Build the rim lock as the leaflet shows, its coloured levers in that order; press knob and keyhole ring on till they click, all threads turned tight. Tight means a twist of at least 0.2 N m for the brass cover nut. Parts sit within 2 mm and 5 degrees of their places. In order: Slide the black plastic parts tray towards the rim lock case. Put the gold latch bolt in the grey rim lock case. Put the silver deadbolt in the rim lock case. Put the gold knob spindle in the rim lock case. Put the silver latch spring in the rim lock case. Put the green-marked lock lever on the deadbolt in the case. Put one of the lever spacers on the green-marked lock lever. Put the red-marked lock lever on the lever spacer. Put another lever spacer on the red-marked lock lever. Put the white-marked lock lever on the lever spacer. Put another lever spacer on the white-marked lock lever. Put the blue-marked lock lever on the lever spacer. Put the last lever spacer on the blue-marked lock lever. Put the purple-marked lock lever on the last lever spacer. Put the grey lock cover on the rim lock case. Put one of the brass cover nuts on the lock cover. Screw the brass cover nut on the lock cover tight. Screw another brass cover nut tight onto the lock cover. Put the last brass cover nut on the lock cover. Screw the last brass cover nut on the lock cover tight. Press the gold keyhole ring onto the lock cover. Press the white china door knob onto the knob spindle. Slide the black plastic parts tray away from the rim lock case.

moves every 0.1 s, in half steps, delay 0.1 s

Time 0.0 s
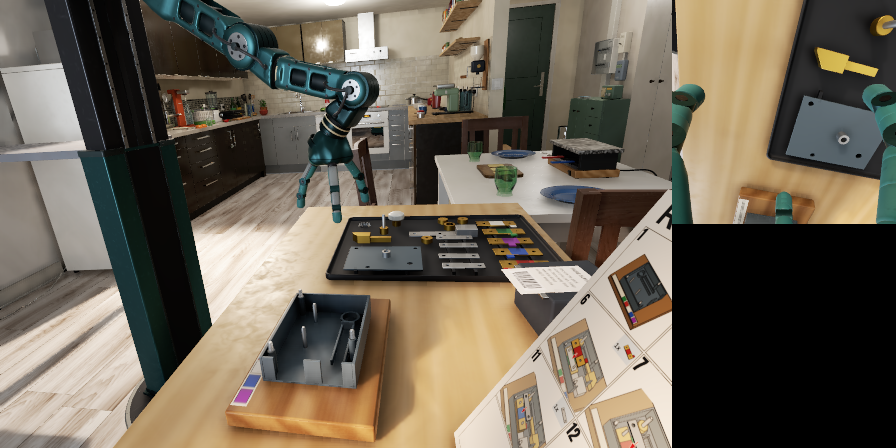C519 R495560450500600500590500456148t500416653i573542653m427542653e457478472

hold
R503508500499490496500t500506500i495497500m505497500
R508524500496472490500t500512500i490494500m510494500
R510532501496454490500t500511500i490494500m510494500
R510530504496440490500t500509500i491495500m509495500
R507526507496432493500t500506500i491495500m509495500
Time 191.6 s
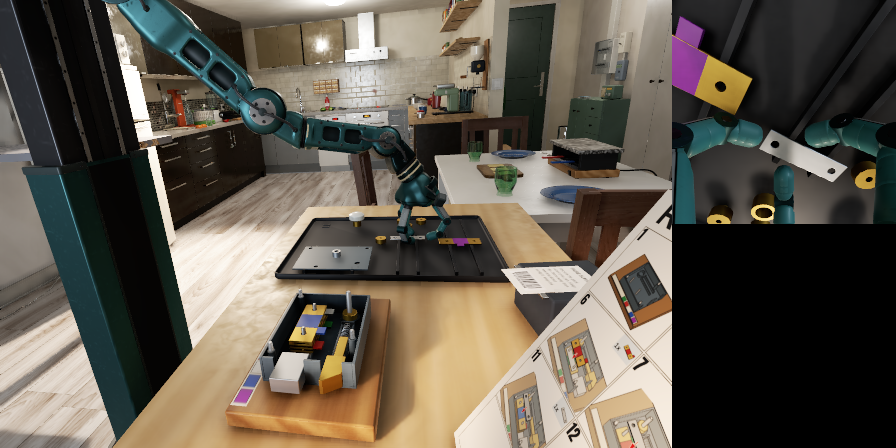C519 R542589461500600500401500517041t500471637i525514637m475514637e462510458

Rt500503500i497499500m502499500
Rt500505500i496497500m504497500
Rt500505500
Rt500504500i496497500m504497500
Rt500503500i496497500m504497500
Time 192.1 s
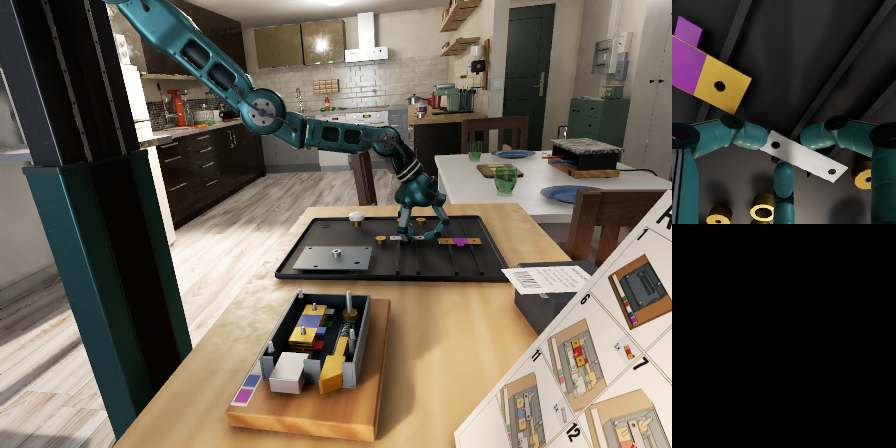C519 R542589461500600500401500517031t500476637i520512637m479512637e462510458

Rt500503500i496497500m504497500
Rt500503500i495497500m504497500
Rt500498500m500500499
Rt500499500i498499499m501499499
Rt500503498i495497496m505497497
Rt500507496i491495493m509495495
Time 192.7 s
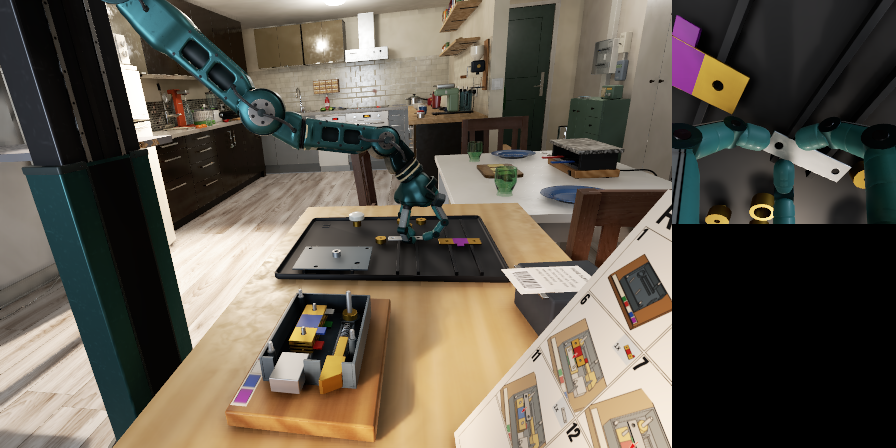C519 R541589461500600500401500517025t500478637i517510638m482510636e462510458

Rt500507496i490494493m510495494
Rt500504498i491495494m508495495
R503494500t500501499i496498498m504498498
R503486500i497498499
R503478500
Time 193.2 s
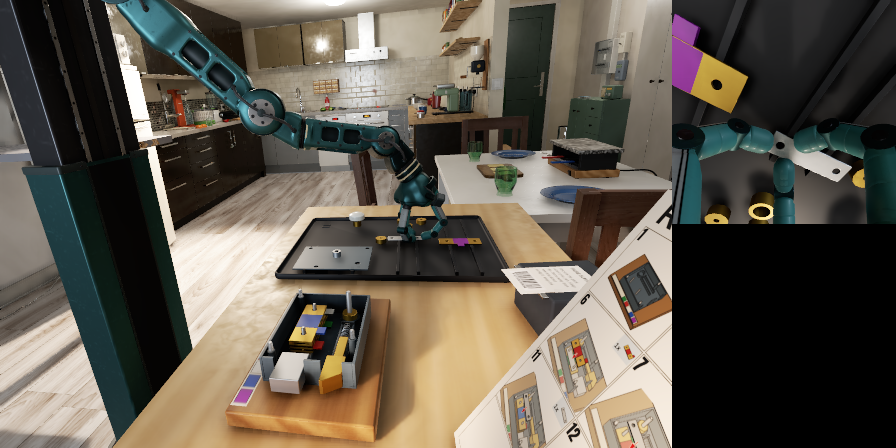C519 R542588461500600500401500517021t500481635i516509636m484509636e461510458

R500470500
R500458500
R499452499
R500468500
R500488500
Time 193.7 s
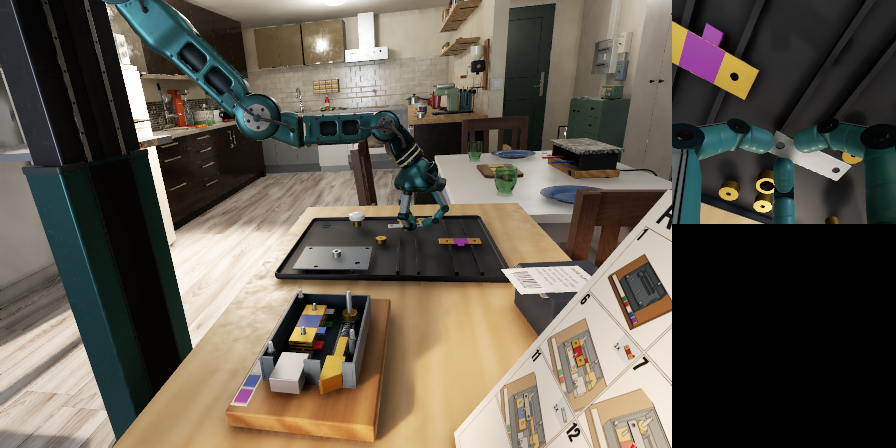C519 R542578461501600500401501517021t500481635i516509636m484509636e459513458

hold
hold
R488492472500514503500
R476482441500528503500
R462474416500538503500
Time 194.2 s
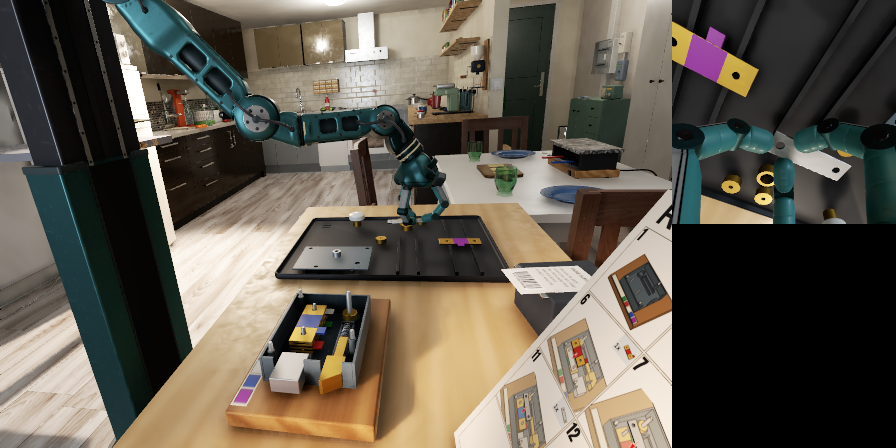C519 R540577457499600500403499524021t500481635i516509636m484509636e457514456

R454470400500544503500
R447470391500548503500
R444472388499548504500
R443474386499548504500
R441476385497548503500
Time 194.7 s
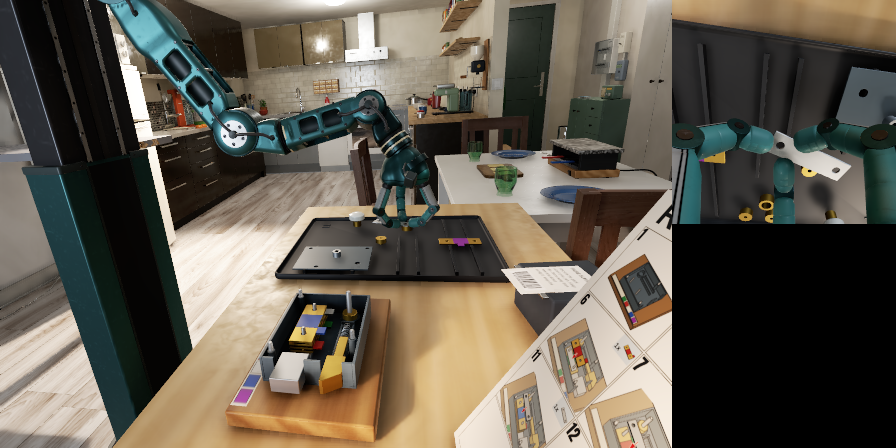C519 R527569430498600501420497561021t500481635i516509636m484509636e449519446

R439478385497548503500
R437480387500548503500
R436484388500548503500
R436488388499548501500
R434494389497550503500
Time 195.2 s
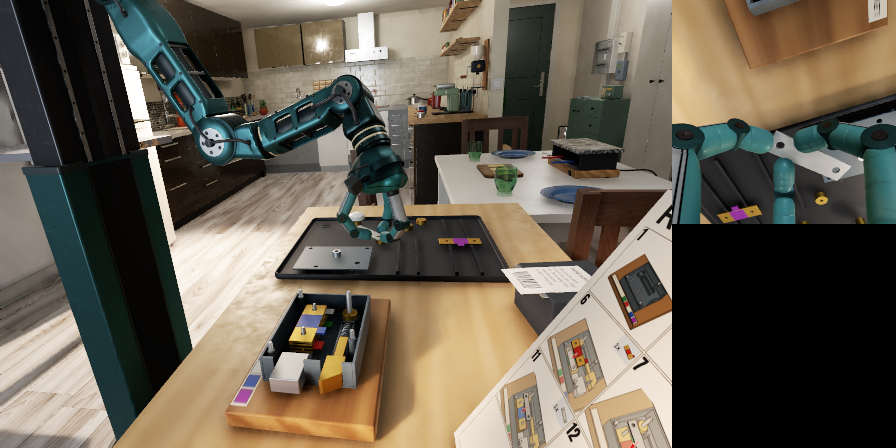C519 R511564400497600503454497589021t500481635i516509636m484509636e444521436

R433502391499550501500
R432514392499548501500i497499499m505498497
R432522398499548501500
R440534412499544501500
R448540427497538500500
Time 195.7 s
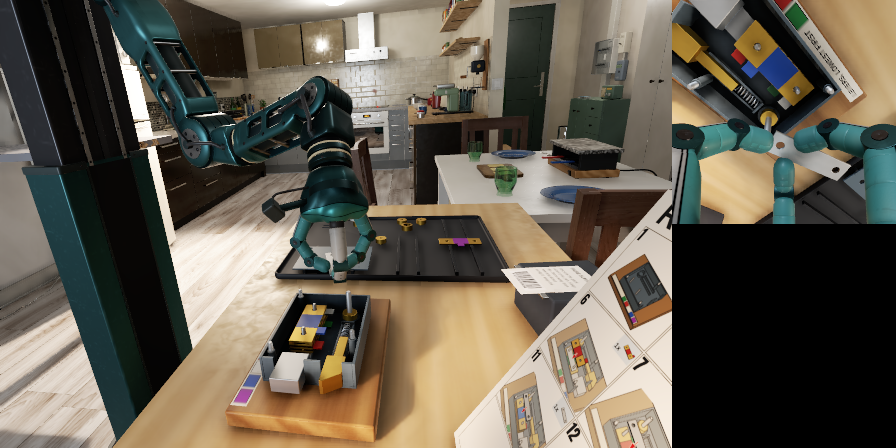C519 R493567371498600503498496600021t500481635i516509636m484509636e441519425

R459542447497530500500
R470534462499522499500
R484520482500512500500
R494508494
hold
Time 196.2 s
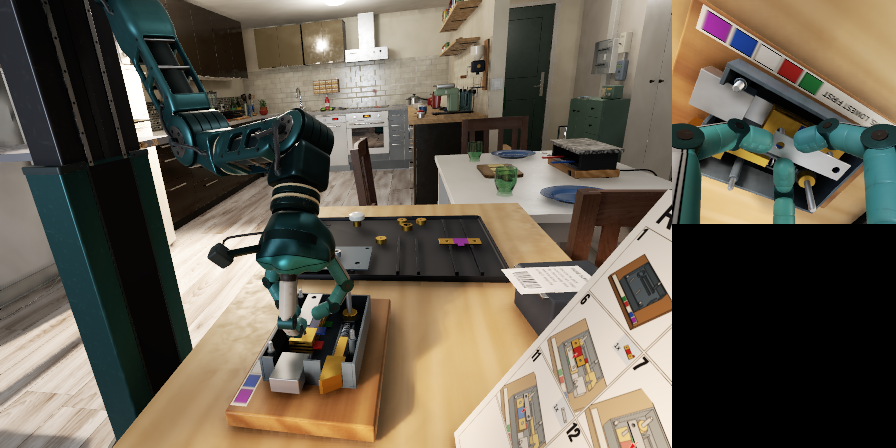C519 R484575361499600504519497598021t500481635i516509636m484509636e440517421

hold
R500500503500502508500
R500502503503502517500t500500501i497500499m505498496
R503504503502502513500
R501506501500500506500
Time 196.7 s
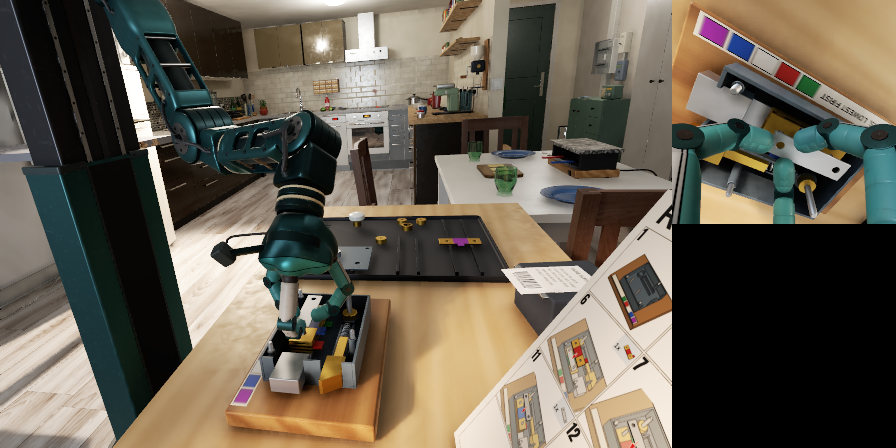C519 R484576361492600505520497598021t500481636i516509636m484509635e443515419

R499506501t500500499i497499499m505498497
R500506500i496499499m505499497
R500506500i496499498m505499497
R500506500t500501499i496498497m503498499
R500506500
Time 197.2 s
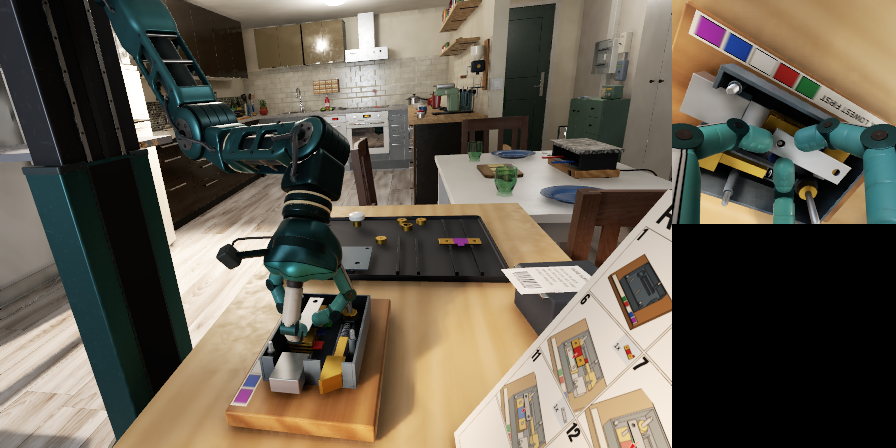C519 R484577361491599504520498598021t500480635i516509637m484509635e444515419

R500506500t500501500i497498498m502499500
Rt500501500i499500500m501499499
Rt500499500i501501501m500500499
R500500500t500498500i502501501m499501499
Rt500497500i503501500m498501499
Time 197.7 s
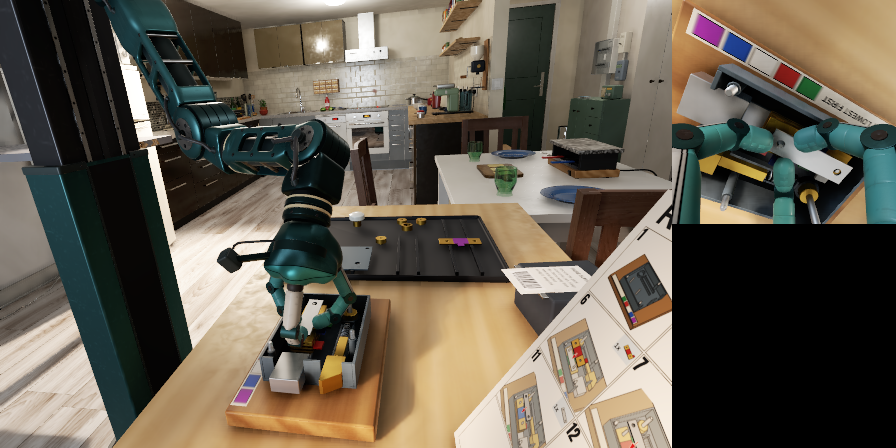C519 R484578361491599504520498598021t500480635i516509637m484509635e444515419

Rt500499500
R500498500
R499486501
R500472500
R500452500
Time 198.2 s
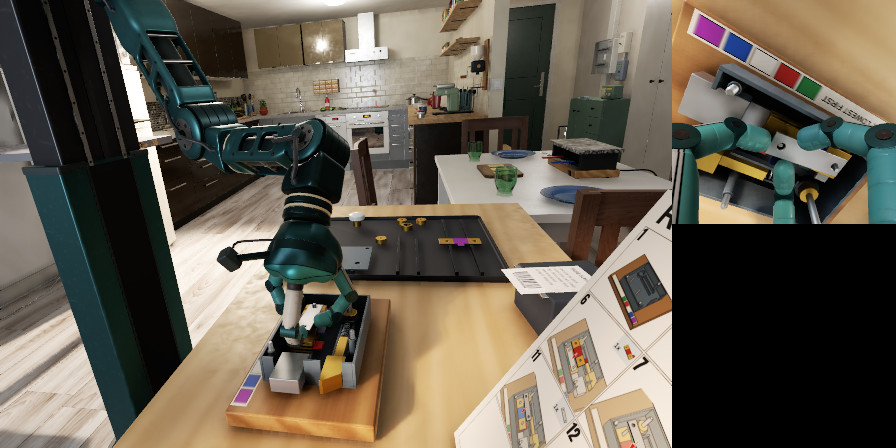C519 R484577361490599504520498598025t500479635i519511637m482510635e443515419

R500440500i501501500
R500458500t500499501m499500501
Rm499501502
hold
R500500500
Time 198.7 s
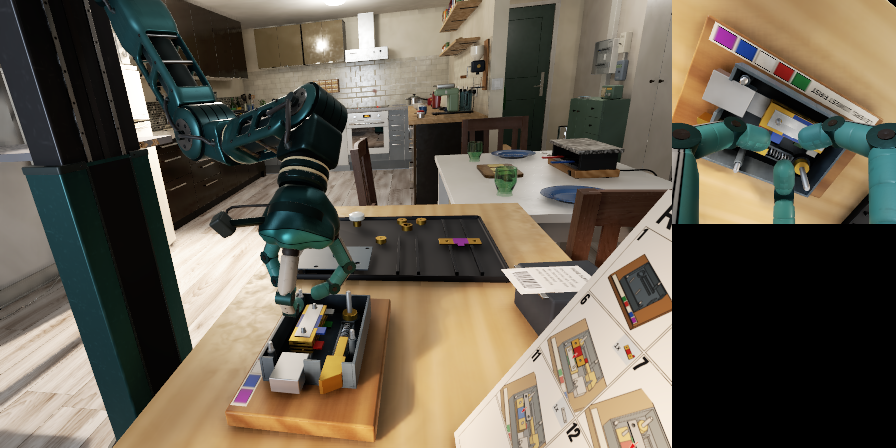C519 R484567361491599504520498598027t500478636i520511637m481511636e443515419

R504498504t500497500i502501499m497502500
R522484521500498500500t500492500i507504499m492504500
R542470543500494500500t500491500i507504500
R563462564503488500500t500494500m494503500
R576458579503486500500
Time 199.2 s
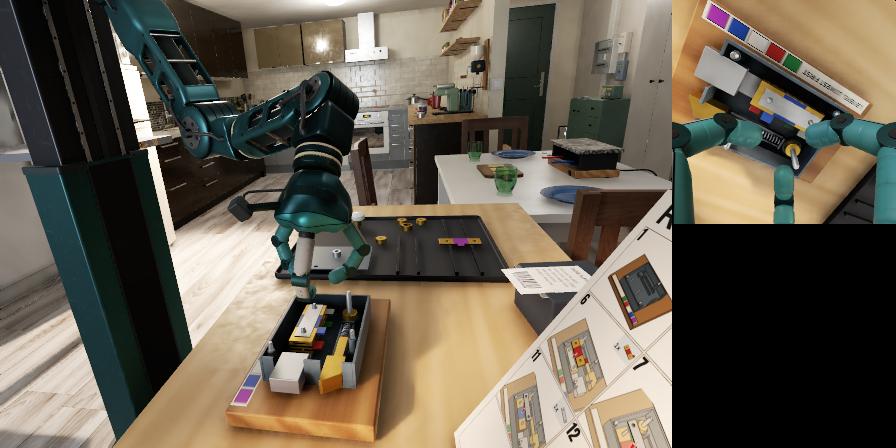C519 R492562369490599505516497599044t500469636i526515636m474515636e447514422

R584456589500486500500
R585458593500484500500
R584458595503484500500
R581458595503484500500
R581460595501484499500
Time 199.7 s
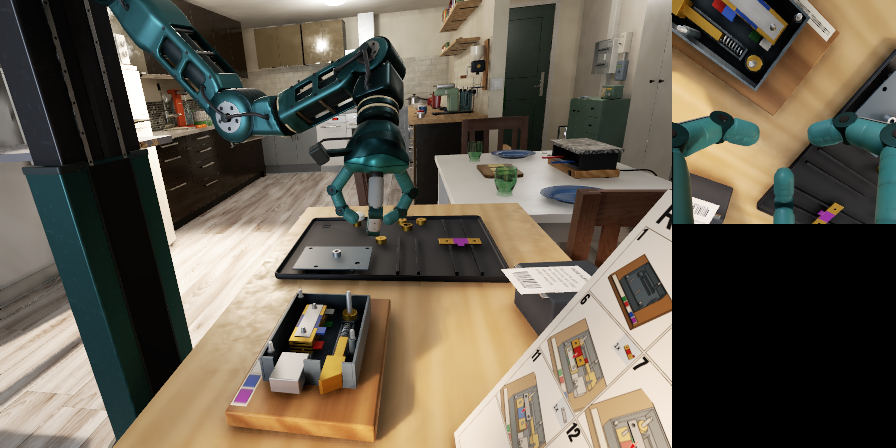C519 R514551394490599504502497600046t500468636i527515636m473516636e460508432

R581460598500484497500
R579458599500484497500
R577458599500482497500
R574458599500482494500
R574458602500482494500
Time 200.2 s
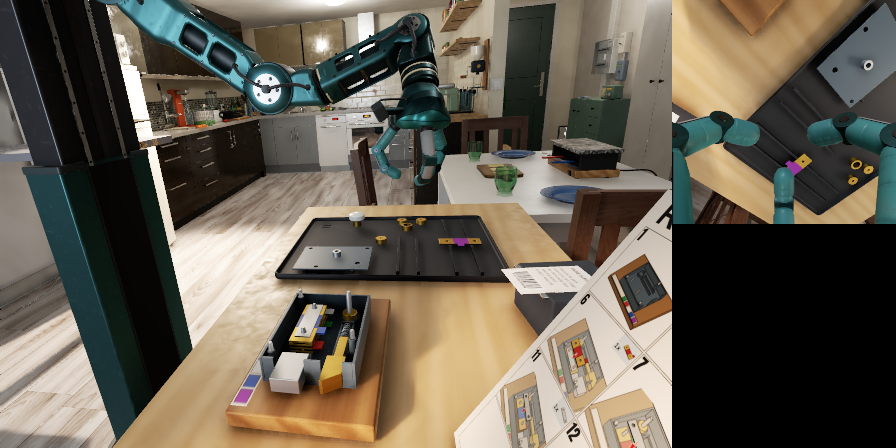C519 R535540420492600501486498599046t500468636i527515636m473516636e474497444

R572458601500482494500
R570458598501482493500
R561462592501482493500
R552466581500484492500
R541472564500488492500
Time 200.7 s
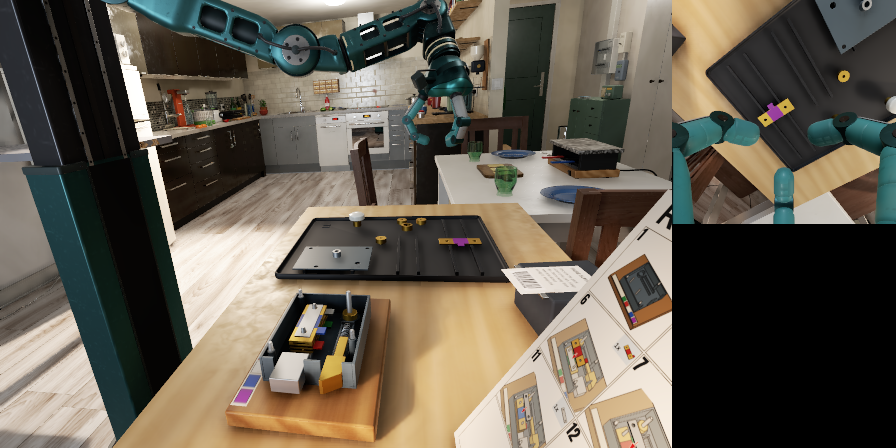C519 R553530445497600500470499595046t500468636i527515636m473516636e484480458

R531480549500492494500
R517490528500494497500
R506496508
hold
hold
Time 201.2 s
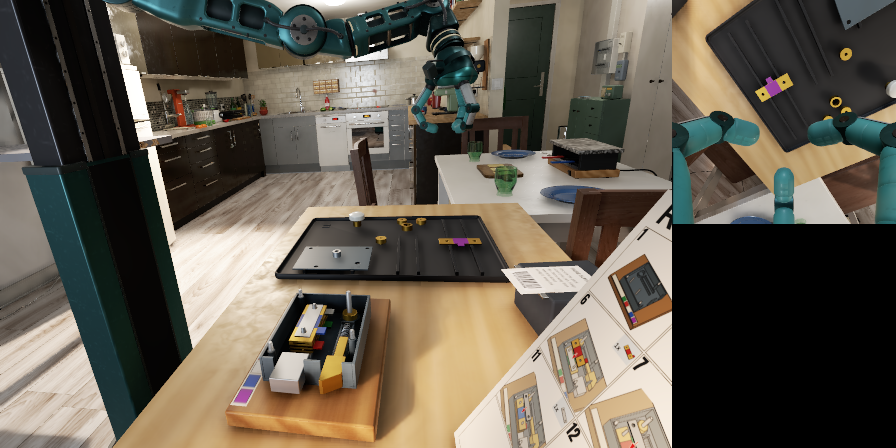C519 R557527452500600500465500594046t500468636i527515636m473516636e486474462

hold
hold
R500506500
R500514500e500516500
R500526500e500530500
R500536500e500540500
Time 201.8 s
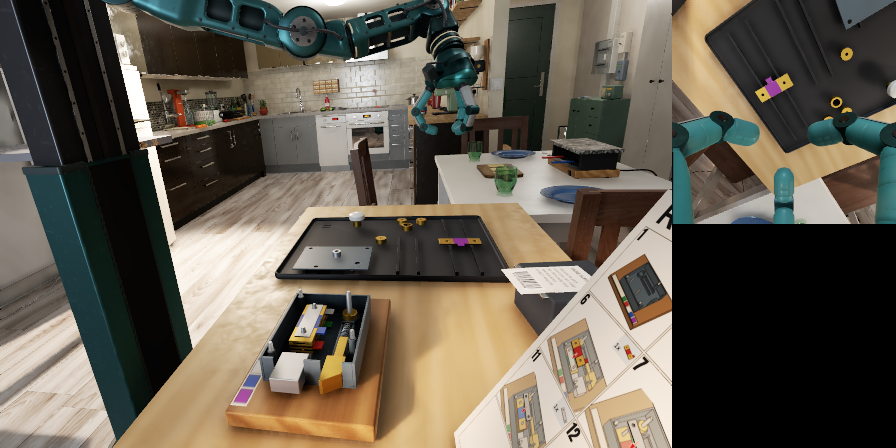C519 R557529452500600500465500594046t500468636i527515636m473516636e485478461

R500544500e500542500
R500552500e500544500
R500552500e500544500
R500548500e500544500
R500544500e500542500
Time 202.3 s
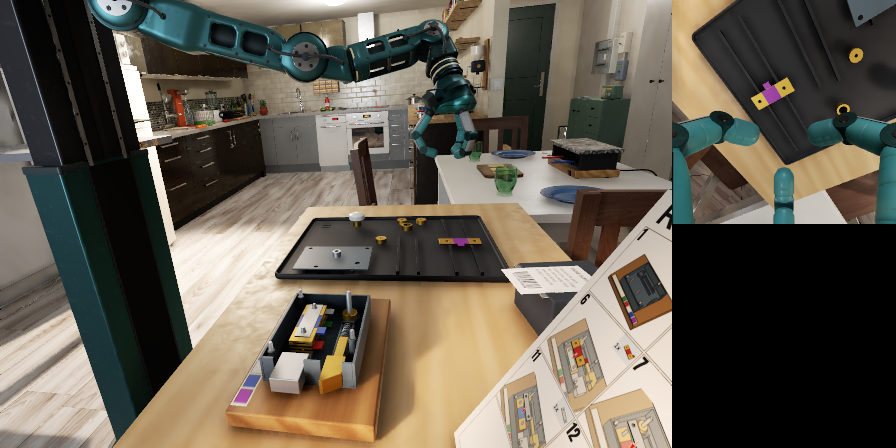C519 R557542452500600500465500594046t500468636i527515636m473516636e485489462

R500540500e500540500
R500538500e500540500
R500538500e500540500
R500538500e500540500
R500540500e500542500
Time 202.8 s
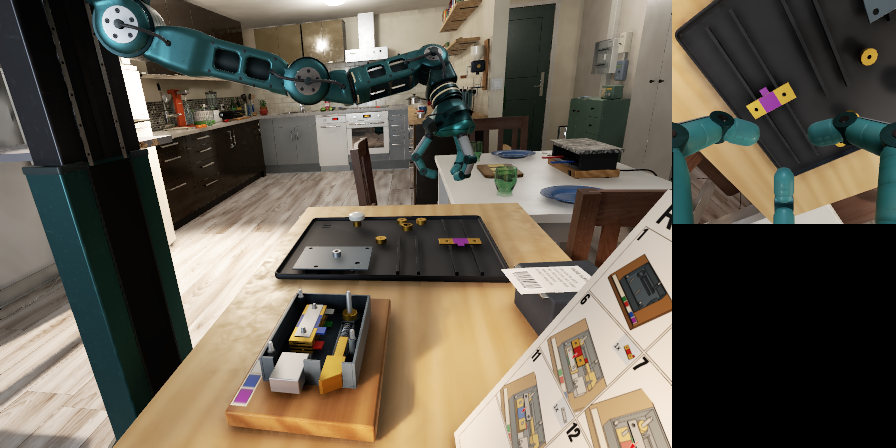C519 R557553452500600500465500594046t500468636i527515636m473516636e485500462

R500542500e500544500
R500544500e500544500
R500542500e500544500
R500544500e500544500
R500544500e500544500
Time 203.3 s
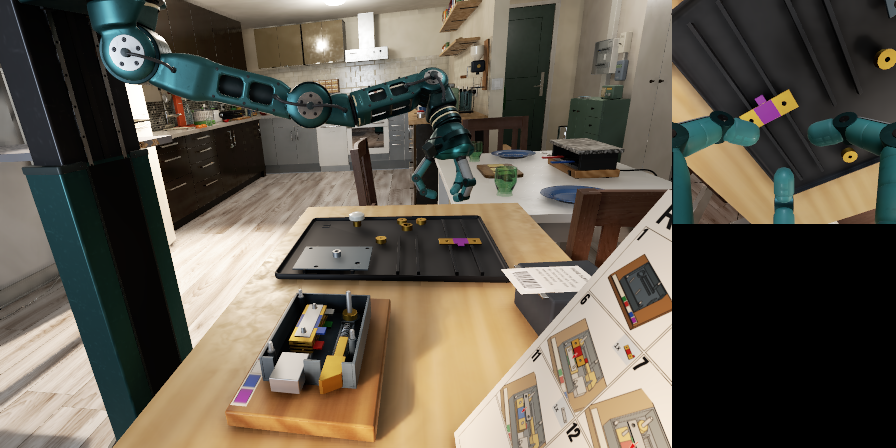C519 R557564452500600500465500594046t500468636i527515636m473516636e485512462

R500544500e500544500
R500544500e500544500
R500544500e500544500
R500538500e500544500
R499528499e500540500
